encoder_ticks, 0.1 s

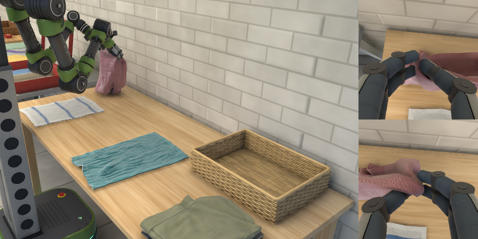R joints -30 13 122 22 -91 105, 545 46 284, 60 1 -80, 14 -99 10, 0, tips 0 -7 146, 12 7 147, -12 8 148. L joints 18 8 128 51 -106 87, 556 263 289, 60 1 -80, 1 -100 -1, 0, tips 0 10 146, 12 -8 148, -12 -8 147. Torso joints 670. Base. Camera -417 -1708 777, 57 71 -41, 78 -62 2
1708,2193,3437,2295,1013,3248,0,0,-7,146,12,7,147,-12,8,148,2252,2143,3505,2629,844,3041,0,0,10,146,12,-8,148,-12,-8,147,670,0,0,2048

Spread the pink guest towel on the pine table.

1711,2187,3487,2266,1040,3245,1,0,22,128,12,-15,135,-12,-16,135,2250,2141,3553,2641,871,3035,0,0,-21,128,12,17,134,-12,16,135,670,0,0,2048
